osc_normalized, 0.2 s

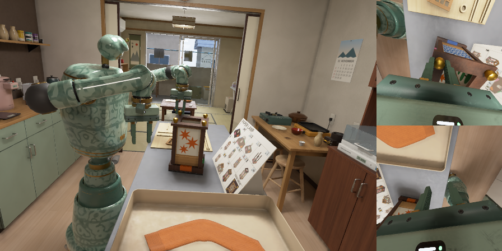R 419 -418 1120, 0 0 -100, -86 -51 0, 40. L 471 33 1122, -1 0 -100, 100 9 -1, 24. Base. Camera 669 -1091 1405, -12 95 -30, 99 15 7

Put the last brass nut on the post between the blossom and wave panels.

[0.000, 0.000, 0.000, 0.000, 0.000, 0.000, 0.27, -0.002, 0.002, 0.000, -0.008, -0.001, -0.651, 0.73, 0.000, 0.000, 0.000]
